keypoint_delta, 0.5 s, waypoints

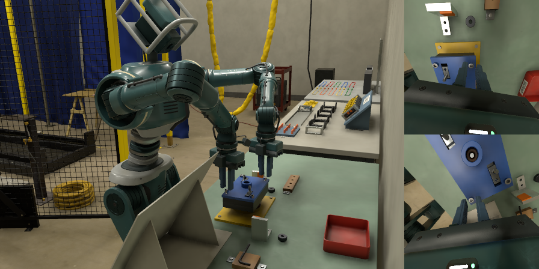R 67 496 1127, -1 100 0, 75 1 -66, 20. L 211 496 1228, 0 100 0, 77 0 -64, 20. Base. Camera 1434, -1 27 96, 100 3 0

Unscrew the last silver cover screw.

R510478495531499513473499486 L495477519473500481527501519
